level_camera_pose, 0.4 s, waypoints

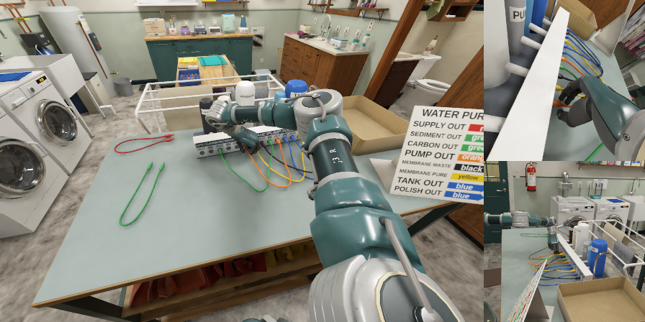R 23 484 584, -1 99 13, 100 1 5, 17, tips 14 31 124, 23 64 125, 4 63 125, -10 42 58, -22 41 52. Base. Head -36 43. Camera 1380, 0 68 73, 100 0 0
R506621396499599513600501505017t500500500i500500500m500500500r500500500l500500500 B500500500 E500500

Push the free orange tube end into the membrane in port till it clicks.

R506621395500599516600500497004t502507501i501493501m503492501r500499509l501498508
